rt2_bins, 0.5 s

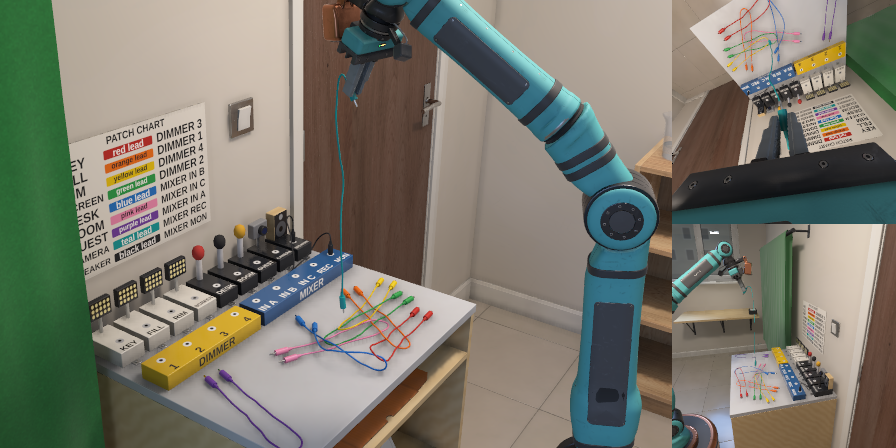R 470 324 576, 39 9 -91, -22 97 0, 12. Camera -710 1126 949, 76 -50 -41, -54 -84 2

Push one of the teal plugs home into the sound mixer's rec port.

0 128 128 128 128 128 128 255
